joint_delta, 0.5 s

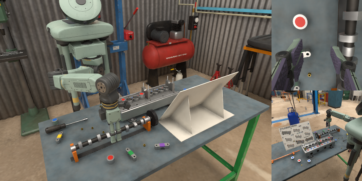R joints 51 103 -82 77 -78 101 -58, 796 -115 116, -1 1 -100, -100 8 1, 47. Torso joints 600. Base. Camera 1382 -326 652, -77 43 -47, 50 86 -3

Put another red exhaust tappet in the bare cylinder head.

R479454456418447456390503 B500500500
